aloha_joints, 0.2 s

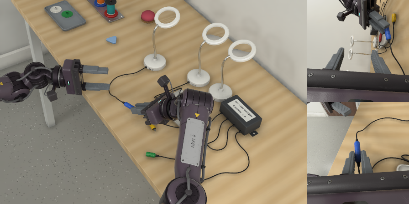R joints 85 32 -77 48 -63 39 -135, 691 -120 52, 18 82 -55, 95 -29 -11, 13. L joints 90 27 -120 60 40 35 -162, 704 -8 125, 29 -96 4, 4 -3 -100, 60. Torso joints 528. Camera -186 -461 1106, 64 21 -74, 36 -93 4
[1.578, 0.475, -2.094, 1.043, 0.693, 0.612, -2.834, 0.54, 1.489, 0.559, -1.348, 0.845, -1.108, 0.680, -2.348, 0.12, 0.528]

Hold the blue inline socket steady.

[1.575, 0.472, -2.090, 1.036, 0.694, 0.616, -2.831, 0.54, 1.393, 0.628, -1.277, 1.008, -1.002, 0.561, -2.356, 0.00, 0.528]
